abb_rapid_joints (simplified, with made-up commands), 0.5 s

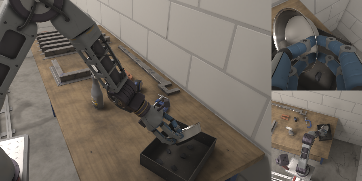R joints -6 30 124 61 -32 57, 843 -54 1041, 65 -40 -65, -49 -87 5, 0, tips 18 -6 147, 18 6 146, -18 6 146, -18 -6 146. Torso joints 498. Base. Camera 504 -559 1623, 29 78 -55, 94 -34 0
MoveAbsJ [-5.9,30.1,123.9,60.7,-32.2,56.5], v10, fine, tool0;
g_MoveTo 0.0;
Set_thumb [17.9,-6.2,146.5];
Set_index [18.4,6.1,146.2];
Set_middle [-18.4,6.0,145.6];
Set_ring [-18.4,-6.4,145.8];
Set_torso [497.7];
Set_base [0.0,0.0,0.0];

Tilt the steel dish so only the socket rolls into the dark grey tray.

MoveAbsJ [-7.7,32.5,127.8,47.9,-44.1,59.5], v150, fine, tool0;
Set_thumb [20.3,24.0,125.5];
Set_index [16.4,-32.7,118.3];
Set_middle [-20.4,-29.1,122.6];
Set_ring [-20.4,33.9,111.3];
Set_base [0.0,0.1,0.0];
